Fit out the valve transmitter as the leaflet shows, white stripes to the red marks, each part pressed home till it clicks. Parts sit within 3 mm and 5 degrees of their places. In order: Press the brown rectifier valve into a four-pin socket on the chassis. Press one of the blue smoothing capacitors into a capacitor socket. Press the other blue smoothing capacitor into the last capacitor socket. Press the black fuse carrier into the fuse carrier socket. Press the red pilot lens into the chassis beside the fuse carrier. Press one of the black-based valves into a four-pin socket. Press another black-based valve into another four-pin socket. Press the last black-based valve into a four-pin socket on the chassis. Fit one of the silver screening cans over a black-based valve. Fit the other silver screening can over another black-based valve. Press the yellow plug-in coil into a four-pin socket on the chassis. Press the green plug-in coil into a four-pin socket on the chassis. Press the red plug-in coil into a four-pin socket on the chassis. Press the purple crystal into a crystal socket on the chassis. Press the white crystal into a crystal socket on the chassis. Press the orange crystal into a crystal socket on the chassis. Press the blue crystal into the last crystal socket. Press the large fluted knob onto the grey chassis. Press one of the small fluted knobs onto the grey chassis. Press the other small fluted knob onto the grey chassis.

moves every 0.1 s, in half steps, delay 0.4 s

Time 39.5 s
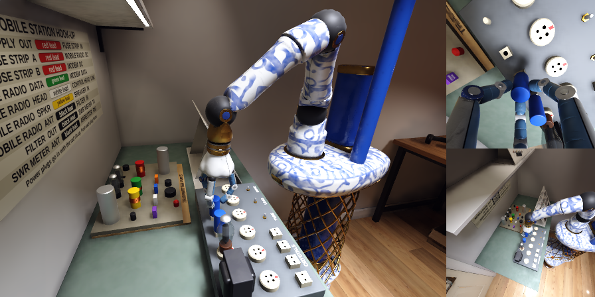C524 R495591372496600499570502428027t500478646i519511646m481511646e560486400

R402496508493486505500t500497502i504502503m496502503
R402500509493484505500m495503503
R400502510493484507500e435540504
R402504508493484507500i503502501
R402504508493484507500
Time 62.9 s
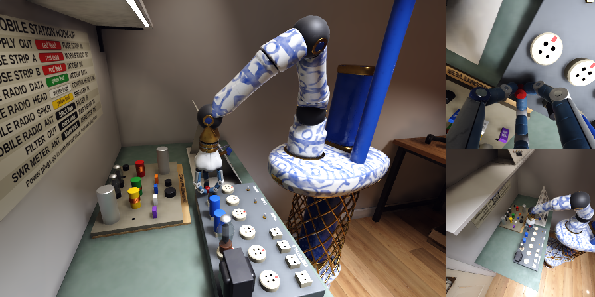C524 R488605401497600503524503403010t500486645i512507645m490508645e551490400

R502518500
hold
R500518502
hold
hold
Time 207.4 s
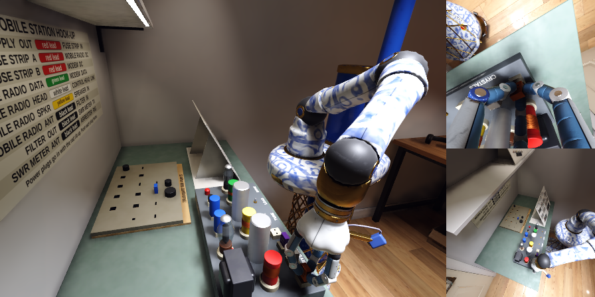C524 R545600323492600500431494428014t500483646i512507645m487508646e601508380

Ri502501501
hold
Rm499500500
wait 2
R500478502t500499500m499501500
R498452502
R493430507500502500500e502474516
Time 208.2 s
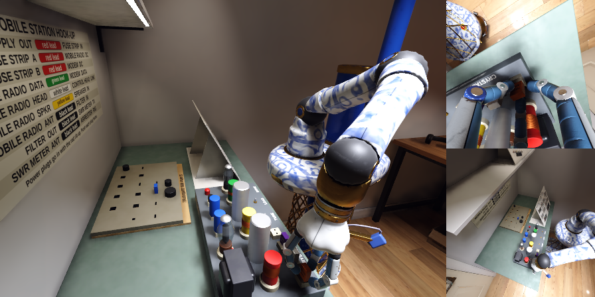C524 R545600323492600500431494428024t500480647i518510646m483510646e601508380

R482420516500506498500e498470520
R464420530500512498500
R446428546498516496500
R430446560498520496500
R421464567498524496500
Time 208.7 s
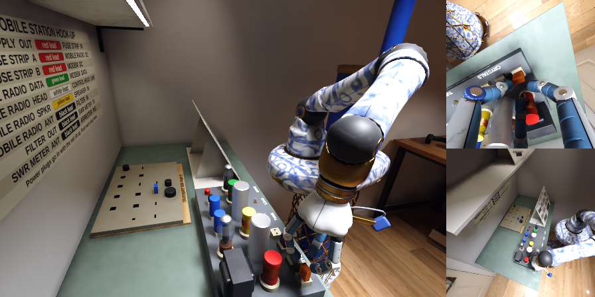C524 R544589324491600500430494429026t500479647i518510646m482511646e601504382

R417480571498524496500e459484507
R417492573498524496500e457492503
R417502573498524496500e452494500
R417508573498524496500e446498500
R417514573498526496500e442504497
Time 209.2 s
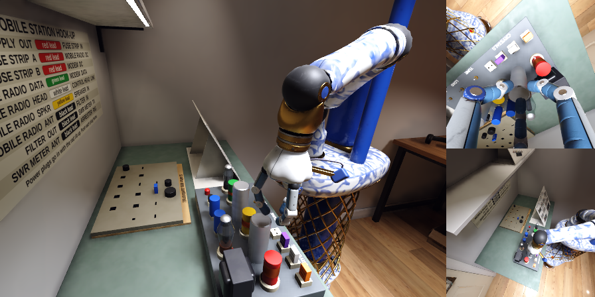C524 R527574338495600499418495442026t500479647i518510646m481511646e593494388

R417518571498526496500e440508497
R419522571498524496500e436512496
R419524573498524496500e432516498
R419524571498524498500e429518502
R419526571498524498500e425522503
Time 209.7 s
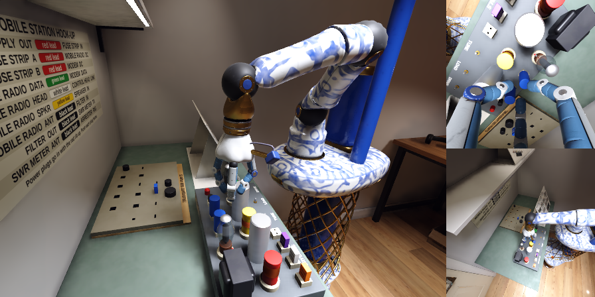C524 R502576359500600497406499465026t500479647i518510646m481511646e576494388

R419526569498522496500e423526507
R419526571498524496500e420530513
R419526571496524498500e419532519
R419526571496524498500e419534525
R419528571498524498500e418538529
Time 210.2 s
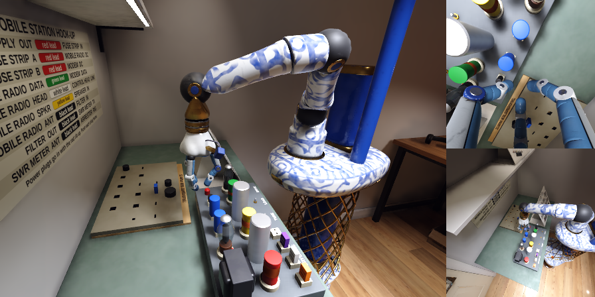C524 R483583377503600496401503484026t500479647i518510646m481511646e560498389

R421528569496524498500e417542536
R421530569496522498500e418546543
R421532569496522498500
R430540560498520498500
R442544549498518498500
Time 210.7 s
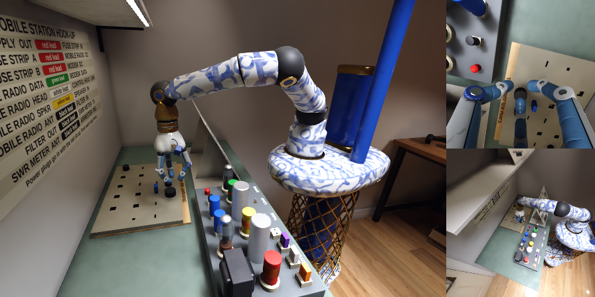C524 R460590395506600493400507507026t500479647i518510646m481511646e537507394

R462542534498512500500
R478538517498506502500
R491522505
hold
hold
